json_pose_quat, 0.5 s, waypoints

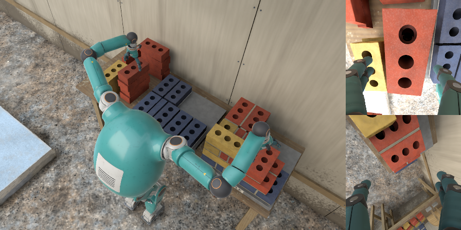R 308 -596 467, 26 -26 -93, 85 -39 35, 126, tips 0 -75 146, 12 74 147, -12 74 147. L 490 457 293, 1 7 -100, -8 -99 -7, 121, tips 0 70 145, 12 -68 147, -12 -68 147. Base. Camera -550 -620 1704, 49 34 -80, 60 -80 4
{"right": {"position": [0.308, -0.596, 0.467], "rotation": [0.181, 0.833, 0.521, 0.044], "gripper": 0.126, "thumb": [0.000, -0.075, 0.146], "index": [0.012, 0.074, 0.147], "middle": [-0.012, 0.074, 0.147]}, "left": {"position": [0.490, 0.457, 0.293], "rotation": [0.035, -0.999, 0.041, -0.002], "gripper": 0.121, "thumb": [0.000, 0.070, 0.145], "index": [0.012, -0.068, 0.147], "middle": [-0.012, -0.068, 0.147]}, "base": [0.000, 0.000, 0.000]}

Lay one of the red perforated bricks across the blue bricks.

{"left": {"position": [0.489, 0.457, 0.231], "rotation": [0.035, -0.999, 0.041, -0.001], "thumb": [0.000, 0.070, 0.146]}}
